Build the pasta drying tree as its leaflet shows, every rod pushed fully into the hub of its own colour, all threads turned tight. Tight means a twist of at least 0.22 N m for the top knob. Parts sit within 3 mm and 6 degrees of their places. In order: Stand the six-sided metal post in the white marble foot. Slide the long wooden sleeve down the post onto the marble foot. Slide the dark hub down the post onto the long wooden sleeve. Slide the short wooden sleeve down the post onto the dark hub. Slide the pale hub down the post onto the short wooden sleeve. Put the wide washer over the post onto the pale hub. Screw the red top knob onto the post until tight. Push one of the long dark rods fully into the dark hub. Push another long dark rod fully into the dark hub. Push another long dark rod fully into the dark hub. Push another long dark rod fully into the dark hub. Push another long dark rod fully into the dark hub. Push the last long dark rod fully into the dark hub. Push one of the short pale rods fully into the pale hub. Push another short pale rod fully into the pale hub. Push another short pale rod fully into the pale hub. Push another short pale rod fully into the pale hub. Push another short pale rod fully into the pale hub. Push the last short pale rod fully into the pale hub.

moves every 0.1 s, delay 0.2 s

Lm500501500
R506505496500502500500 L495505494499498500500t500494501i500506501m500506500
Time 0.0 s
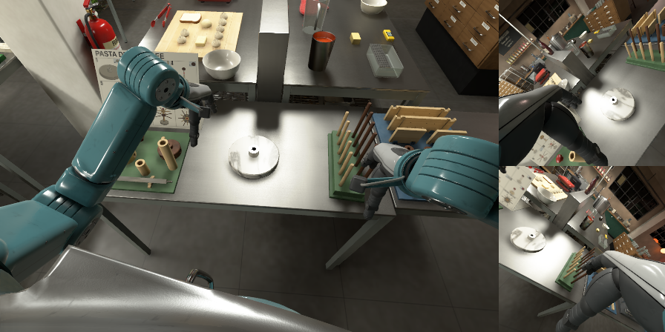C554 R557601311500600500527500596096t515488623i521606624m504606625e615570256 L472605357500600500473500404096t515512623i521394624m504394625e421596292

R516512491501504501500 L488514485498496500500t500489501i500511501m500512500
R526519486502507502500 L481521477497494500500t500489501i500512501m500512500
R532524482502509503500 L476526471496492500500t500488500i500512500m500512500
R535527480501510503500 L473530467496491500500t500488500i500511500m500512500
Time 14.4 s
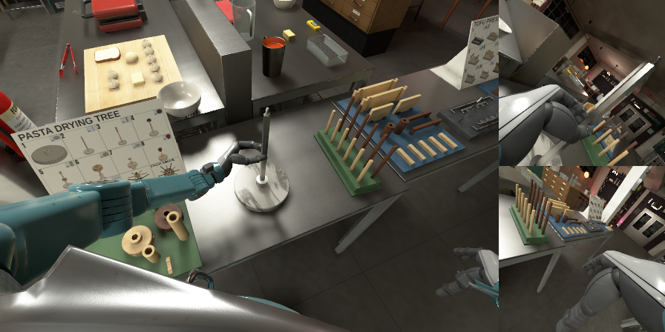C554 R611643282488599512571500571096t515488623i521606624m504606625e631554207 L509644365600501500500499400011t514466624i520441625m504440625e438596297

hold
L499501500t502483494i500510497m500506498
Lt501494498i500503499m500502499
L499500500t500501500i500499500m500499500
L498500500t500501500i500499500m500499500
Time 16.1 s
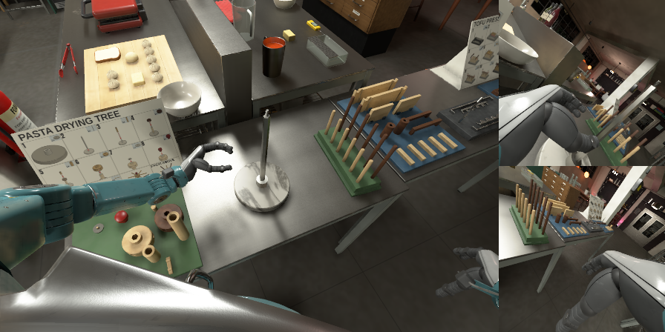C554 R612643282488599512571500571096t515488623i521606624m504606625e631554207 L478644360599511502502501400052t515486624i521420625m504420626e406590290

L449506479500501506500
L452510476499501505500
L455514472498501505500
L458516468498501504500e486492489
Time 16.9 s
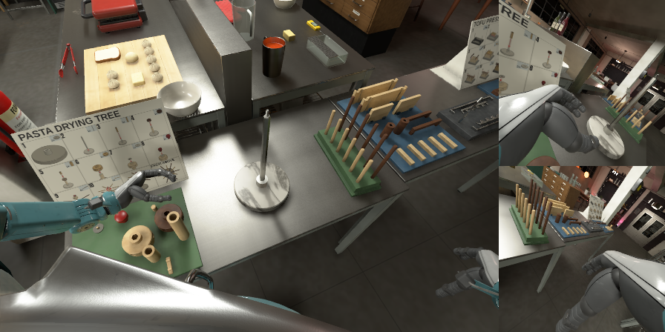C554 R611643282488599512571500571096t515488623i521606624m504606625e631554207 L438654336596528500501499400052t515486625i521420625m504420626e388581278

L497515465
L511513478
L512508491500500500500
hold
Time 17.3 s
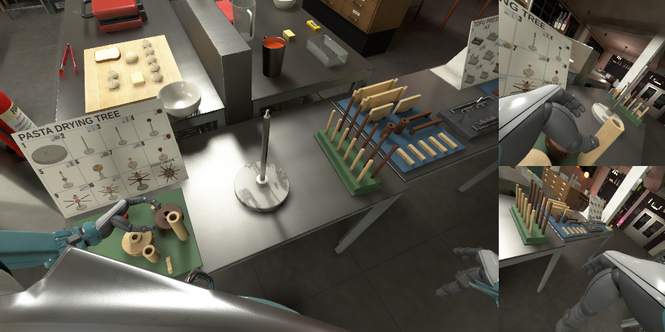C554 R611643282488599512571500571096t515488623i521606624m504606625e631554207 L433661320595531501501500400052t515486625i521420625m504420626e387584271

L500500500
hold
L501500500
L509503501
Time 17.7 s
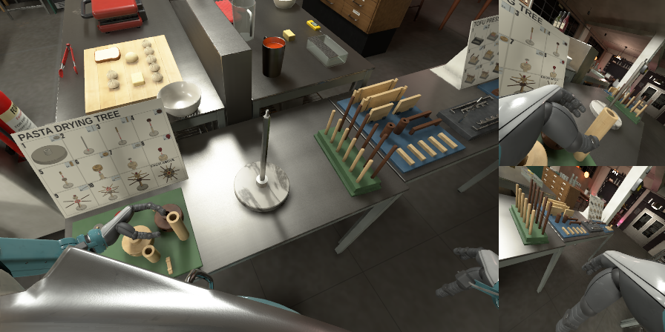C554 R611643282488599512571500571096t515488623i521606624m504606625e631554207 L435662318595531501501500400052t515486625i521420625m504420626e387584271

L517505501
L520506501
L518506500
L516506500
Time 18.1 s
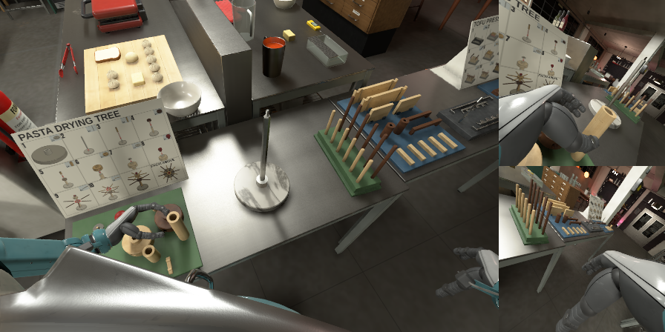C554 R611643282488599512571500571096t515488623i521606624m504606625e631554207 L440664318595531501501500400052t515486625i521420625m504420626e389586271

L513504500
L508502500
hold
hold
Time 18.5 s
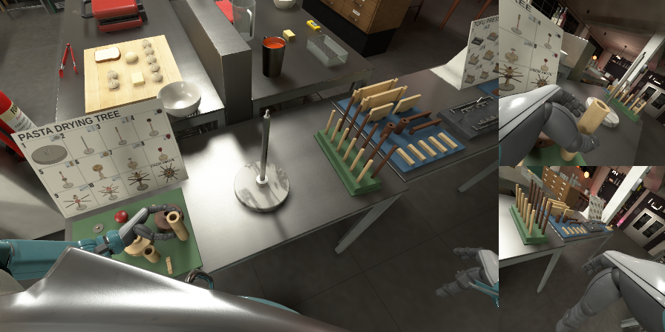C554 R611643282488599512571500571096t515488623i521606624m504606625e631554207 L446666318595531501501500400052t515486625i521420625m504420626e391588271

hold
Lt500494500i500505500m500506500
hold
Lt500494500i501505500m500506500
Lt500496500i501505500m500506500
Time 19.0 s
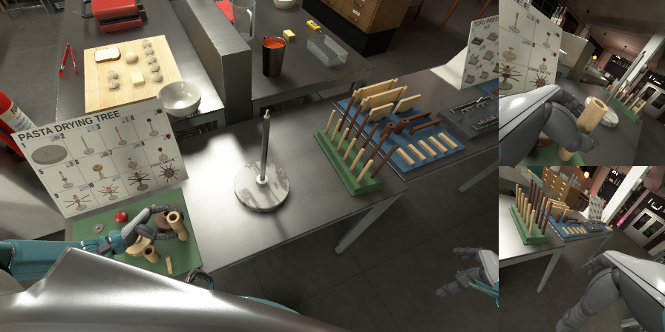C554 R611643282488599512571500571096t515488623i521606624m504606625e631554207 L446666318595531501501500400044t515483625i521423626m504424626e391588271

Lt500496500i500505500m500506500
Lt500496500i500506500m500506500
Lt500496500i500506500m500506500
Lt500495500i500506500m500502500
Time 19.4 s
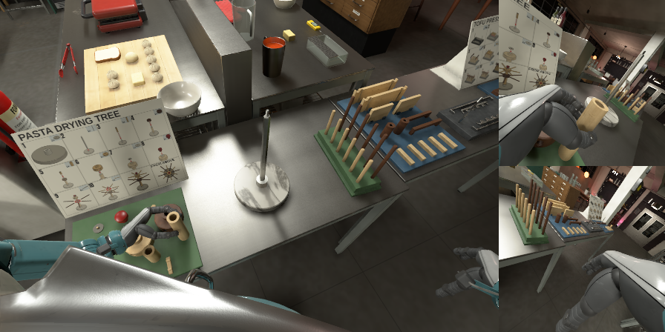C554 R611643282488599512571500571096t515488623i521606624m504606625e631554207 L446666318595531501501500400033t515478625i521429626m504431626e391588271

Lt499500500i500506500m500501499
Lt500492498i500504499m500504498
Lt501484496i499508497m500507497
Lt502477494i499511496m501508498
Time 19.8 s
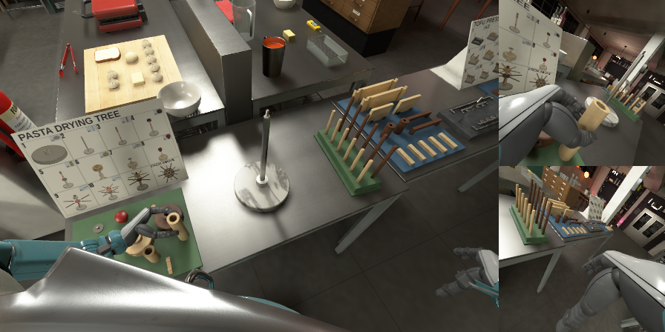C554 R611643282488599512571500571096t515488623i521606624m504606625e631554207 L446666318595531501501500400030t515478625i521433626m504433625e391588271

L500495500t502479494i499512496
L500486500m501509497
L502477502500501500500
L505472505m500509497
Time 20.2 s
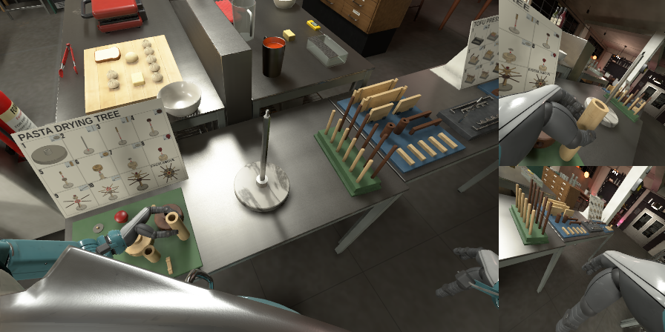C554 R611643282488599512571500571096t515488623i521606624m504606625e631554207 L446663318595531501501500400028t515476624i521433625m504433626e389586271

L511469511500503500500
L519466520501504500500
L525465527501505500500
L527464528500505500500
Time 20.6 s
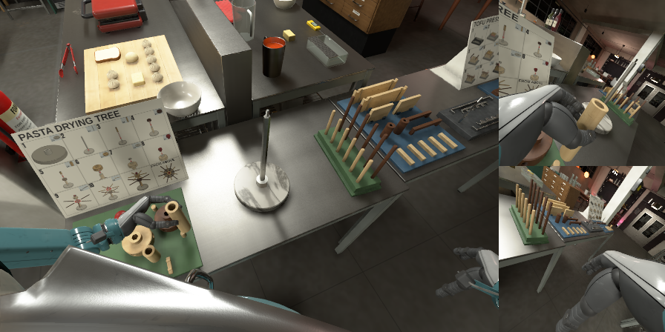C554 R611643282488599512571500571096t515488623i521606624m504606625e631554207 L451650323595531497497501400027t515476624i521433625m504433626e382577273

L526462527500505501500
L525462527500504502500
L524461527500503503500
L524460526500502503500
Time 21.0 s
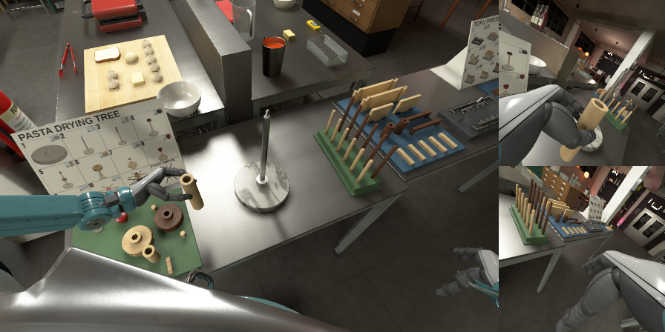C554 R611643282488599512571500571096t515488623i521606624m504606625e631554207 L463634335594533491490500401027t516476624i521433625m504433626e381570280

L524460525500501503500
L525460523499501502500
L525460522499500502500
L526459521
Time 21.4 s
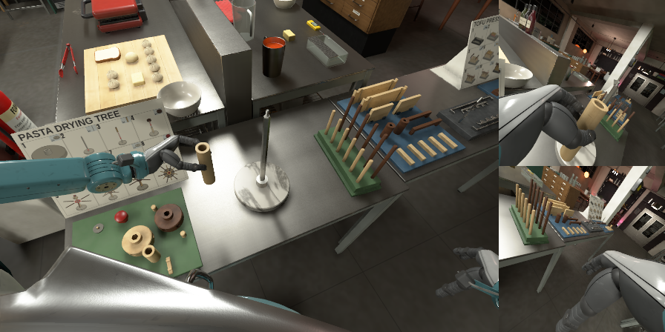C554 R611643282488599512571500571096t515488623i521606624m504606625e631554207 L473617345592537488487499401027t516476624i521433625m504433626e381564286

L527459519500499501500
L528459518500498501500
L529460516500497499500
L530460515500497498500
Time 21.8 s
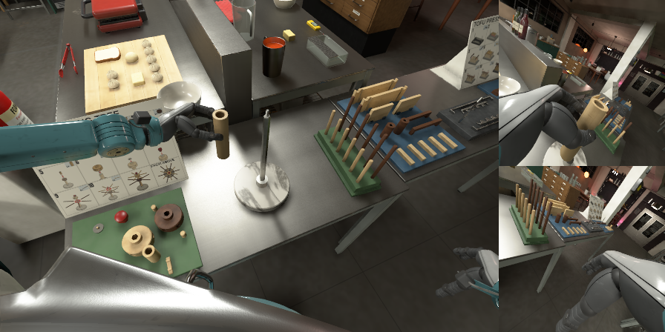C554 R611643282488599512571500571096t515488623i521606624m504606625e631554207 L485600354591539489489498401027t516476624i521433625m504433626e384560293

L530460514501496497500
L531460512501496497500
L531461512501496496500
L532461511501495496500
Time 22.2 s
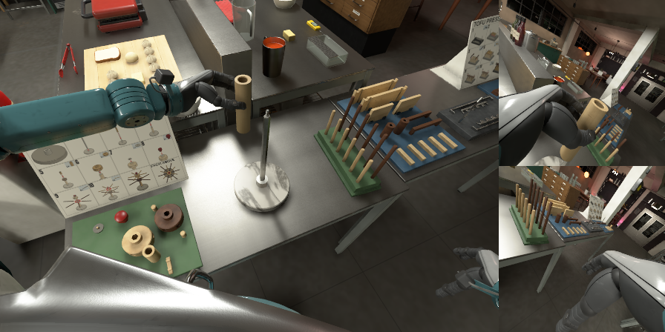C554 R611643282488599512571500571096t515488623i521606624m504606625e631554207 L498583360593536494494499400027t516476624i521433625m504433626e391564299

L526474509500496497500
L516496505500498498500
L507509503501499498500
hold
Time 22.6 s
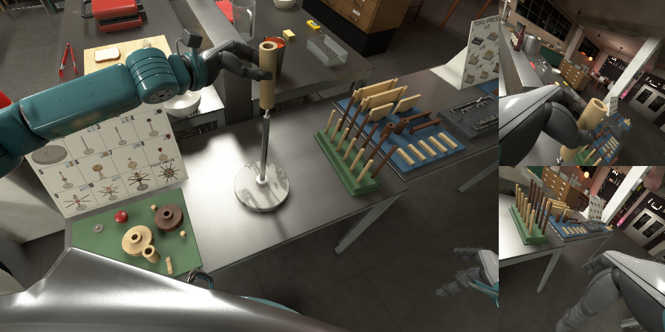C554 R611643282488599512571500571096t515488623i521606624m504606625e631554207 L509572364595532499499500400027t516476624i521433625m504433626e400568305

hold
hold
hold
L499504501500500503500
L499509502499500506500
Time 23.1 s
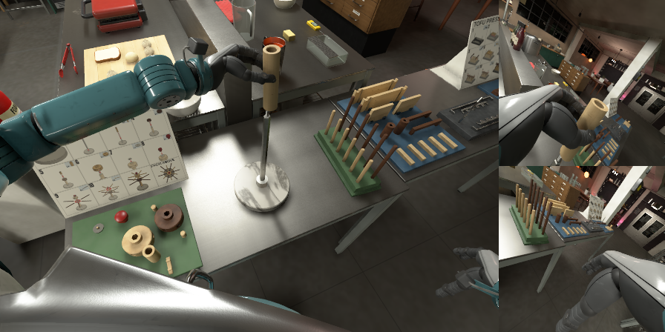C554 R611643282488599512571500571096t515488623i521606624m504606625e631554207 L509574365595531500500500400027t516476624i521433625m504433626e401570304

L500513501
L500516500500500502500
L500518500
L500518500
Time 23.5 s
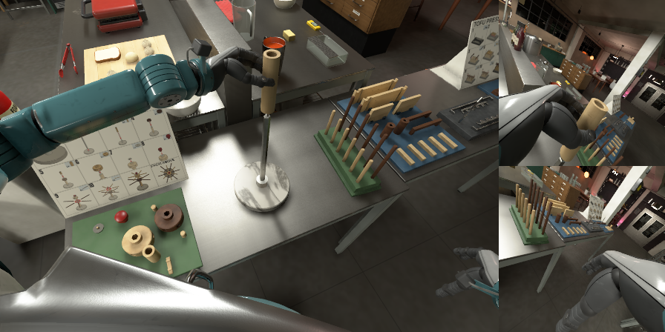C554 R611643282488599512571500571096t515488623i521606624m504606625e631554207 L509579365593536500500499400027t516476624i521433625m504433626e402571304

L500524499
L500531500
L500540500
L499547500
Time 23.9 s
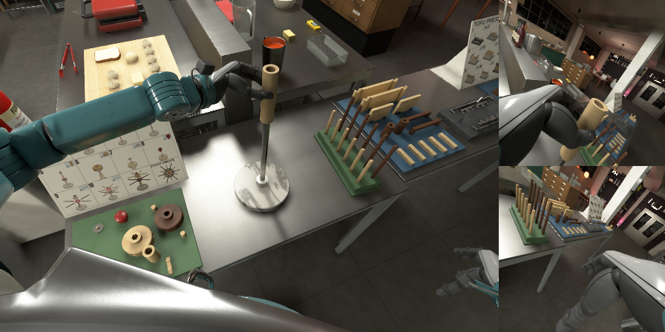C554 R611643282488599512571500571096t515488623i521606624m504606625e631554207 L509588365593536500500500400027t516476624i521433625m504433626e403576302

L499551500
L500551499
L500551499
L500552500t500480495m500508497
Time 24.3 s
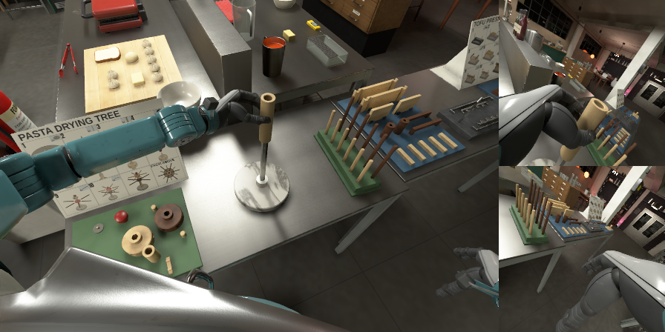C554 R611643282488599512571500571096t515488623i521606624m504606625e631554207 L509608365593536500500500400027t516476624i521433625m504433626e408585297

L499552500
L499551499
L500550499
L500548500
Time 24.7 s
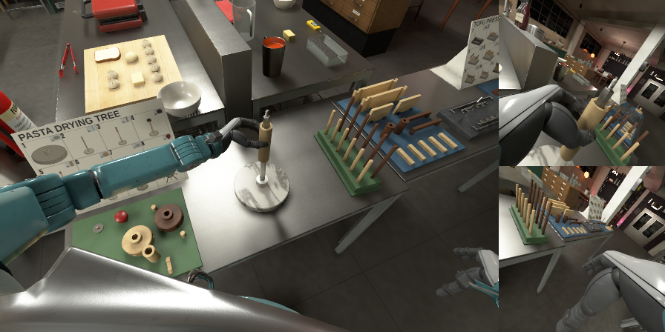C554 R611643282488599512571500571096t515488623i521606624m504606625e631554207 L509631365593536499499500400028t515476624i521433625m504433626e416592294

L500540501500499500500e528512497
L500531500
L500522500
L500514500
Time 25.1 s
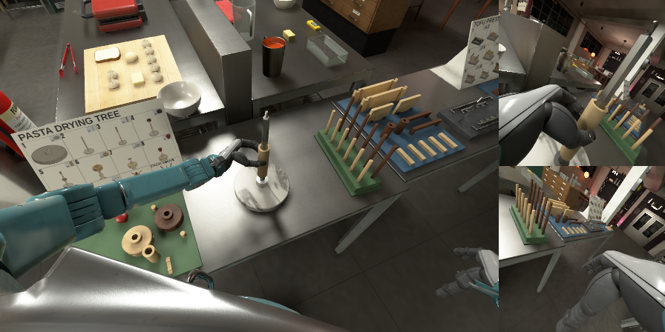C554 R611643282488599512571500571096t515488623i521606624m504606625e631554207 L509650365594535500500500400028t514476624i521433625m504433626e427597293

L500507500
hold
hold
L499501500t502485496i500509497m500506498
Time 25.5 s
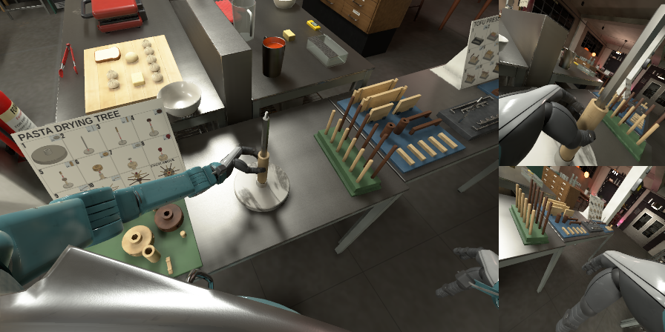C554 R611643282488599512571500571096t515488623i521606624m504606625e631554207 L509655364593535500500500400028t514476624i521433625m504433626e431598293

L498500500t500495499i500503499m500502499
L498500500t500501500i500499500m500499500
Li500499500m500499500
L499500500t500501500i500498500m500498500
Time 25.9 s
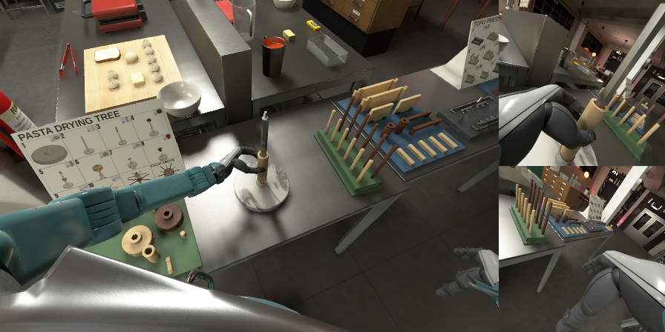C554 R611643282488599512571500571096t515488623i521606624m504606625e631554207 L508655365593536500500500400030t515477624i521432625m503432626e430598293

L497499500t500502500i500498500m500498500
L491497500t500505500i500495500m500493500
L485494500t500510500i500489500m500489500
L477491500t500514500i500485500m501485499
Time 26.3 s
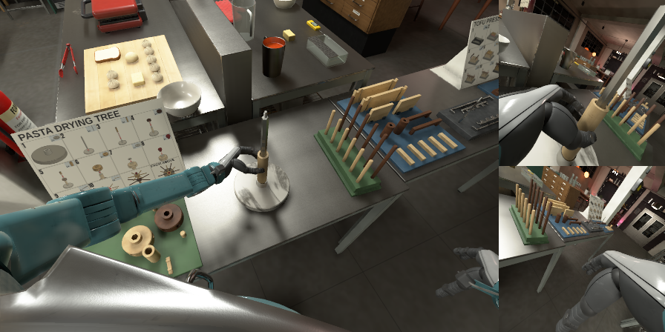C554 R611643282488599512571500571096t515488623i521606624m504606625e631554207 L507654364593536500500500400036t515480624i521429625m503429626e428597293

L470491498500499502500t500516500i500483500m501484499
L463498489499497506500t500517500i500483500m500483500
L459504481498495509500t500517499i500486500m500483500
L457507477497494512500t500514498i500486499m500485500
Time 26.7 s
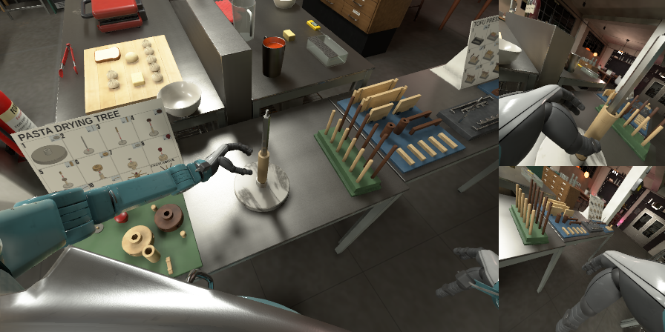C554 R611643282488599512571500571096t515488623i521606624m504606625e631554207 L494652363592540502503499400074t515498625i521409625m504409625e415595289

L456508476497493513500
L456509476498493512500
L456510477498493512500
L457510477497493513500
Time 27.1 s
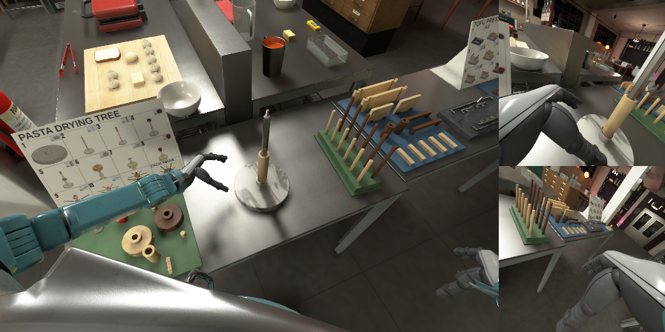C554 R611643282488598512571500571096t515488623i521606624m504606625e631554207 L475656353582556509513497401096t515511623i521395624m504394625e400595274

L457510476497493513500
L457510476498493513500
L457510477498493513500e486493469
L457510477497493512500e488491472
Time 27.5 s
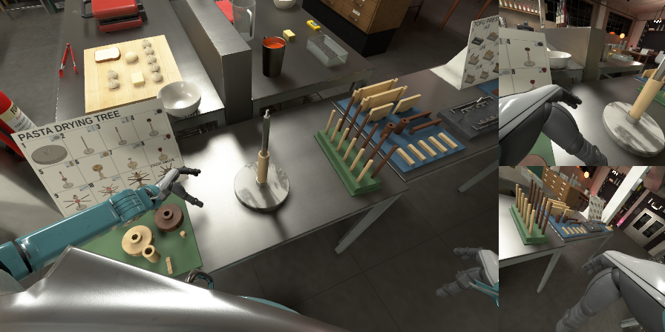C554 R611643282488599512571500571096t515488623i521606624m504606625e631554207 L455660343568571515524496403096t515512623i521395624m504394625e392593259

L457510477497493512500e491492472
L457510477497493513500e493493472
L461511478498493513500e496495475
L475516486498495510500e505503484
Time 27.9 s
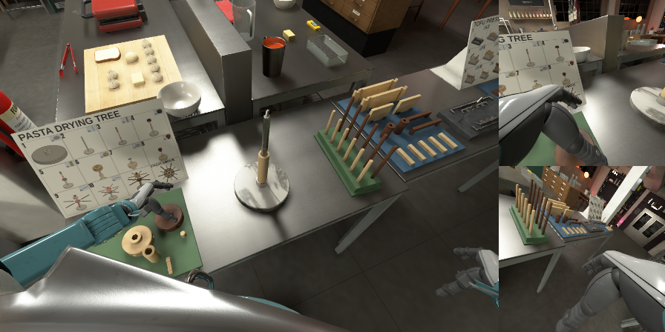C554 R611643282488599512571500571096t515488623i521606624m504606625e631554207 L436665333552583518535498406096t515512623i521395624m504394625e388589246

L491521494499497505500e513511493
L499515499
L500506500500499501500
hold
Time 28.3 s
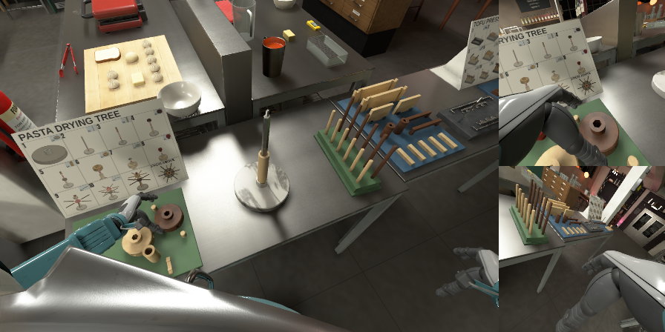C554 R611643282488599512571500571096t515488623i521606624m504606625e631554207 L429672329543588519540500408096t515512623i521395624m504394625e391592242

hold
hold
hold
L501500500
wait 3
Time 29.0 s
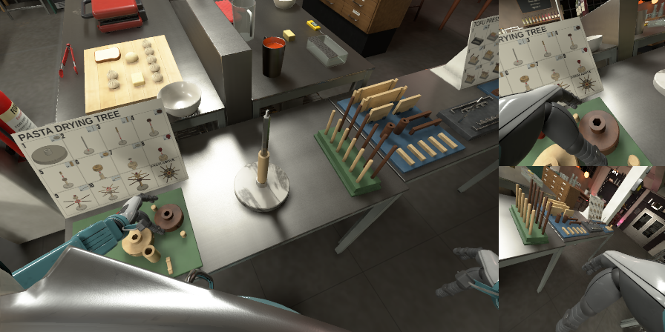C554 R611643282488599512571500571096t515488623i521606624m504606625e631555207 L429673329543588519541500409096t515512623i521395624m504394625e391592242

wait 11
L504507503500503500500
L507514506500505500500
L508518506
L509518504
L509516503
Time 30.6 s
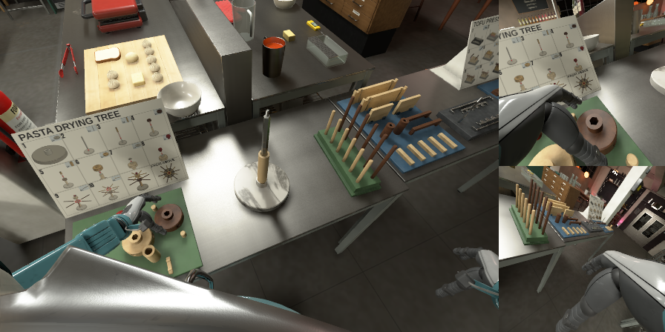C554 R611643282488599512571500571096t515488623i521606624m504606625e631555207 L431676331543588517537500407096t515512623i521395624m504394625e394595245

L507513502
L504508501
hold
hold
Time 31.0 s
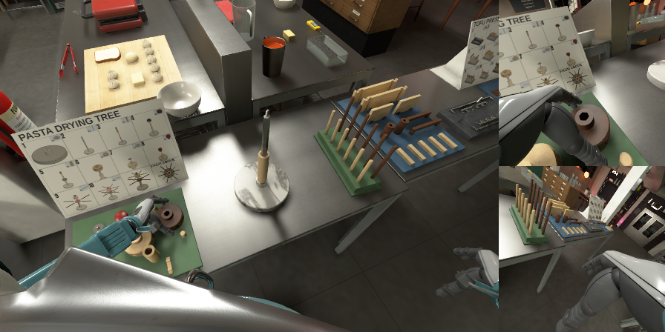C554 R611643282488599512571500571096t515488623i521606624m504606625e631554207 L434683332543588517536500407096t515512623i521395624m504394625e399599247

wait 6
Lt500489502i500505501m500505500
hold
Li500506501m500505500
Lt500495500i500505500m500505500
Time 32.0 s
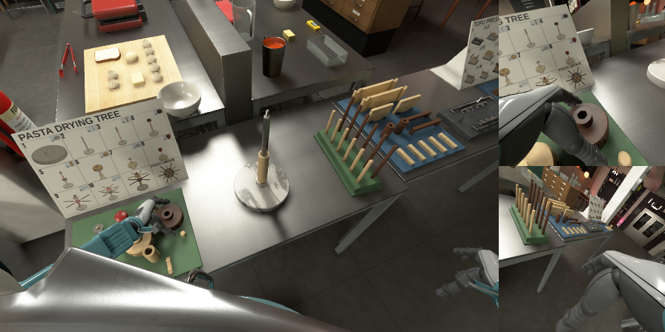C554 R611643282488599512571500571096t515488623i521606624m504606625e631555207 L434683332543588517537500407094t515506624i521398625m504397625e399599247

Lt500501500i500505500m500505500
Li500499500m500505500
Lm500505500
Lt500499500i500501500m500499500
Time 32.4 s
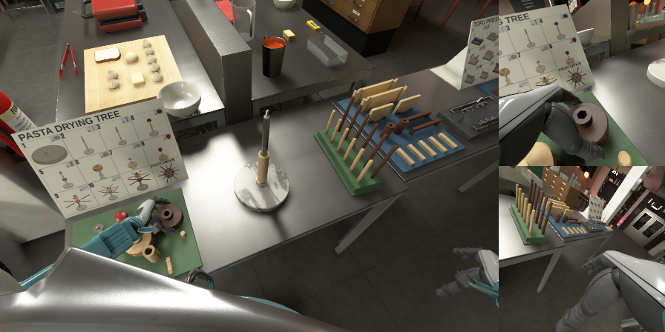C554 R611643282488599512571500571096t515488623i521606624m504606625e631554207 L434683332543588517537500407085t515503624i521403625m504403625e399599247

Lt500490501i500508501m500502500
Lt501481501i500513501m500505500
Lt501475501i500515501m500509500
Lt501477501i499515501
L500494501t501476500i499516501m500509500
L500484501t501477500
